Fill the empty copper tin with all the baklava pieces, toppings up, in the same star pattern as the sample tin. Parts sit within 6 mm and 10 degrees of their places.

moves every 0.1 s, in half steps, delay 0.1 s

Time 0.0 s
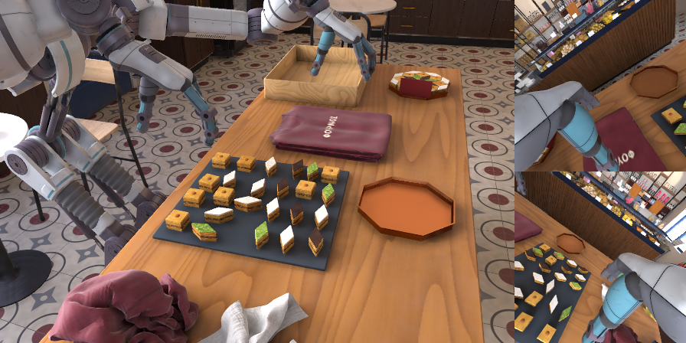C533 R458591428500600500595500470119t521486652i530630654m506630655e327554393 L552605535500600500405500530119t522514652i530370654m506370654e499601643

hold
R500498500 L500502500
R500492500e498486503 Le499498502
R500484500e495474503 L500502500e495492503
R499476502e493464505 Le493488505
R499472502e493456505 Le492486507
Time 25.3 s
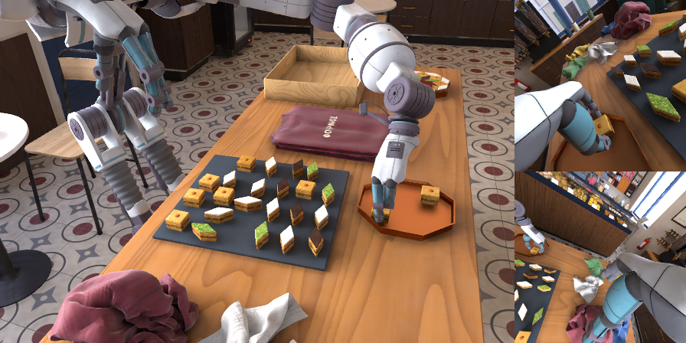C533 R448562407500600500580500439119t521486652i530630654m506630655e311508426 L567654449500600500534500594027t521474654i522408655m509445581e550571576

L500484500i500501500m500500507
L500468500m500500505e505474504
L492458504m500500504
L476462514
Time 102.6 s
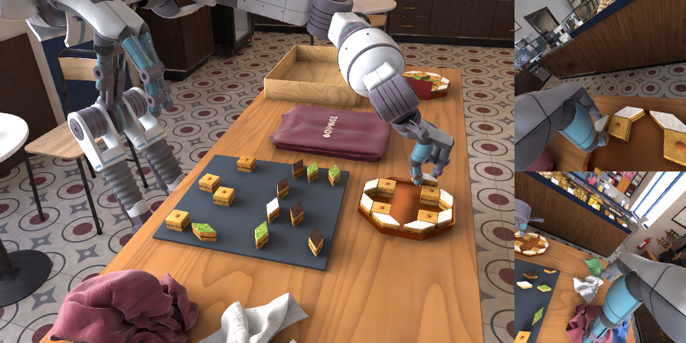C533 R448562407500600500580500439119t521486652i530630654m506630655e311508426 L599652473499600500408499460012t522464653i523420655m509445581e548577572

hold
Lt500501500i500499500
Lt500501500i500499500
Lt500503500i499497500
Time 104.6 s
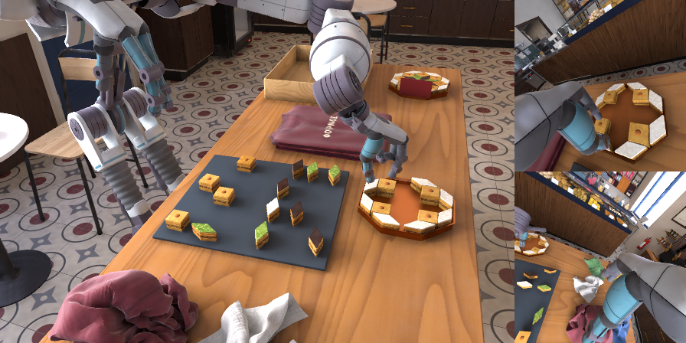C533 R448562407500600500580500439119t521486652i530630654m506630655e311508426 L566644466500600500404500471021t521471653i523413655m509445593e548575572

L393496476500510503500e487510469
L392500475500510503500e485512465
L393498476500510500500e484512462
L391500477500510500500e485490452
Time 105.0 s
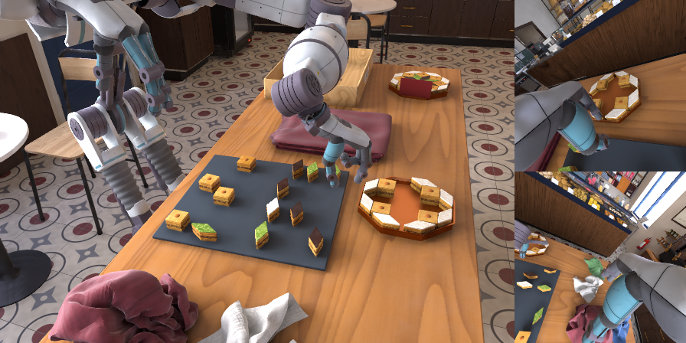C533 R448562407500600500580500439119t521486652i530630654m506630655e311507426 L545644461500600500403500478021t521471653i523413655m509445593e546577566

L391500477502510501500e487454443
L390500474500510503500e484424431
L392504475500510503500e478440431
L401510480502510501500e475478442
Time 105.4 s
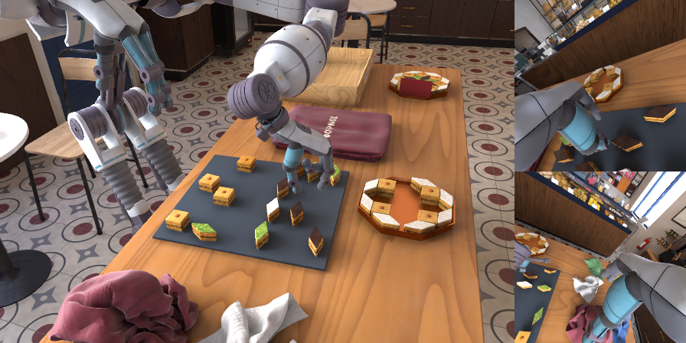C533 R448562407500600500580500439119t521486652i530630654m506630655e311507426 L522644457500600500401500484021t521471653i523413655m509445593e543570555

L411512483502510501500e475506452
L433512487502508501500e479514465
L455508489499506502500e485510478
L474504494
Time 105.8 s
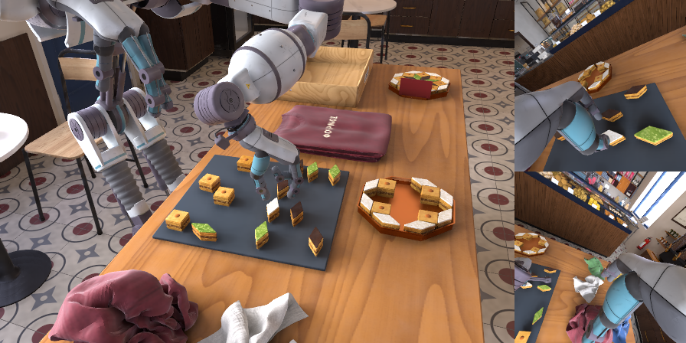C533 R448562407500600500580500439119t521486652i530630654m506630655e311508426 L506646453500600500400500491021t521471653i523413655m509445593e538568544

L486504499
L496502499
hold
hold
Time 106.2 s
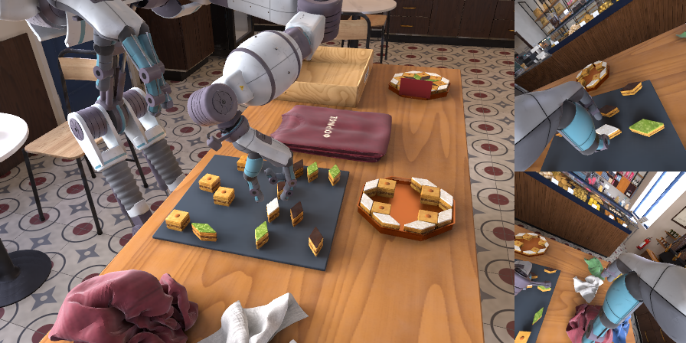C533 R448562407500600500580500439119t521486652i530630654m506630655e311508426 L504647453500600500400500491021t521471653i523413655m509445593e537569543

hold
hold
L500514500
L501528498500502500500
L501536498
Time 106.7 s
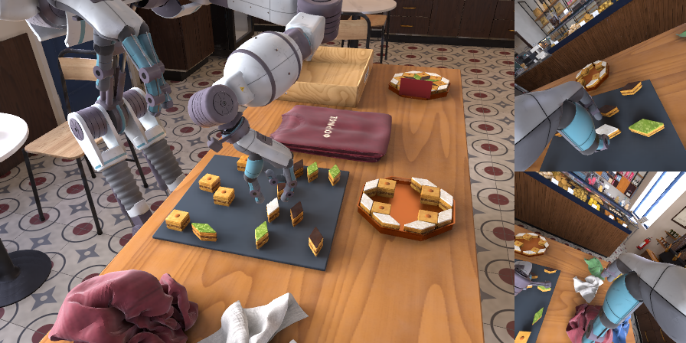C533 R448562407500600500580500439119t521486652i530630654m506630655e311508426 L504649453500600500400500491021t521471653i523413655m509445593e537569543

L501532498t500498500i500504500
L500526500t500495500i500507500
L499516502t500495500
Lt500495500i501507500
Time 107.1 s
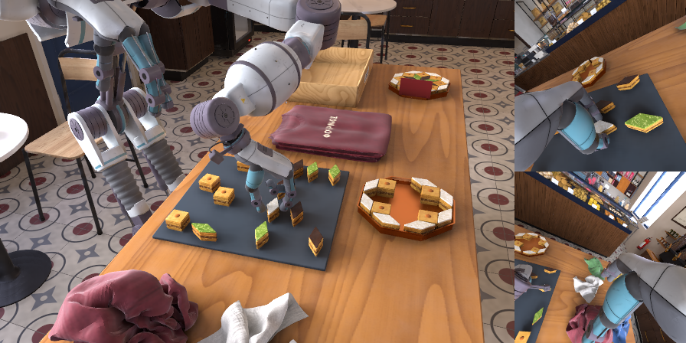C533 R448562407500600500580500439119t521486652i530630654m506630655e311508426 L504655452500600500400500492018t521469653i523416655m509445593e536573543

Lt500496500i501507500
Lt500499500i500504499
L500498500t501495499i501506498m500500497
L500486500t501494498m500501496e501486496
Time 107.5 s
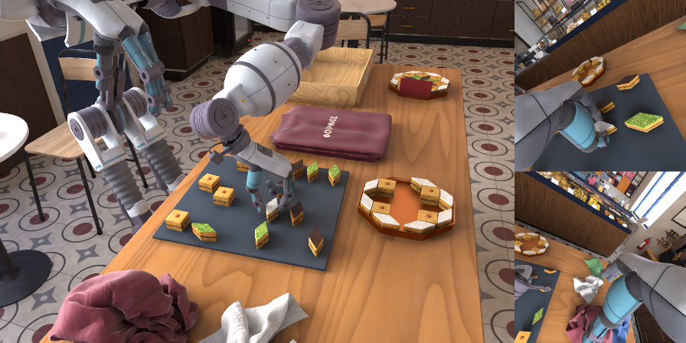C533 R448562407500600500580500439119t521486652i530630654m506630655e311508426 L504655453500600500400500492013t521467654i523421656m509445593e536574543

L501470498t501491498i501507498e502476497
L501452498m500500496e504470498
L503446502t501493499m500500496e507470503
L518458507501508498500
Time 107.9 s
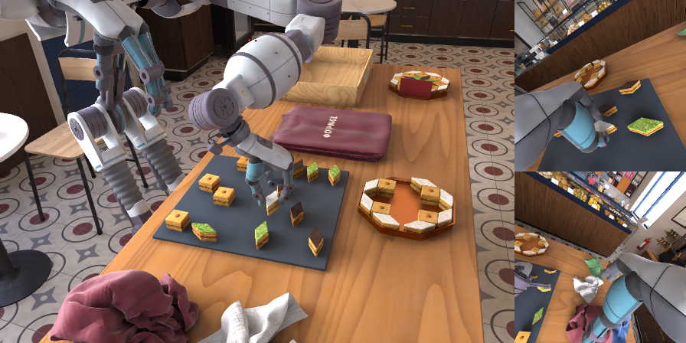C533 R448562407500600500580500439119t521486652i530630654m506630655e311507426 L504648452500600500400500492012t521466653i523421655m509446588e536570543

L538476513501518498500m500500496
L561488520502528501500
L574488526500534500500m500500496
L583492531500538500500e545462587
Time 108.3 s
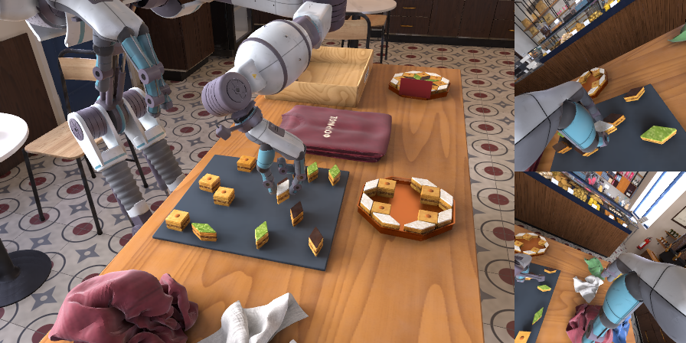C533 R448562407501600500580500439119t521486652i530630654m506630655e311508426 L512643455500600501400500506012t521466653i523421655m509445584e541564549

L586496530500538500500e543464593
L589496530500538500500e539470598
L587498532500538500500e534478602
L590500531500538500500e528480599
